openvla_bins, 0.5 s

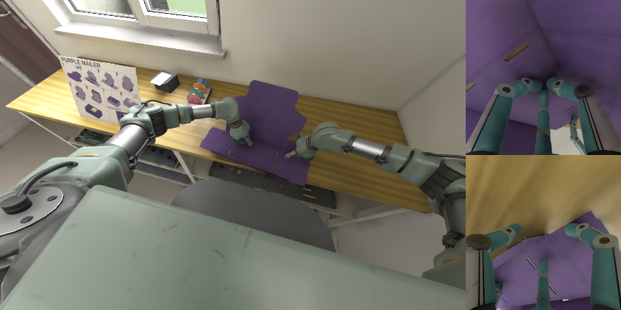R 301 -14 740, -4 19 98, -9 98 -20, 74, tips 0 -46 147, 39 22 147, -38 22 147. L 71 -61 784, 38 50 78, 40 -85 35, 10, tips 0 15 147, 9 -6 144, -12 -7 147. Base. Head 15 59. Camera 660, 0 -51 -86

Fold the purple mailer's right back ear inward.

92 155 101 119 127 141 133 128 128 128 128 128 128 128 128 128 128 128 128 128 128 128 68 128 128 128 129 128 128 128 128 128 128 128 128 128 128
